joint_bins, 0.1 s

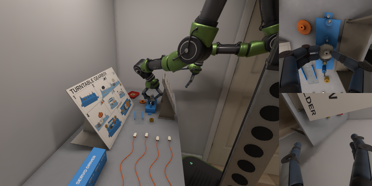R joints -15 -31 119 0 -83 0, 357 -146 172, 68 19 -71, 68 18 71, 126, tips 0 -75 146, 12 74 147, -12 74 147. L joints -9 8 68 29 -105 36, 436 100 60, 5 -9 -99, -87 -49 0, 26, tips 0 22 130, 12 -20 130, -12 -21 131. Torso joints 827. Base. Camera -22 749 443, 61 -69 -39, -75 -66 1

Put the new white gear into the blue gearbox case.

128 128 128 128 128 128 255 128 128 128 128 128 128 128 128 128 127 129 126 128 129 128 22 128 128 128 128 128 128 128 128 128 128 128 128 128
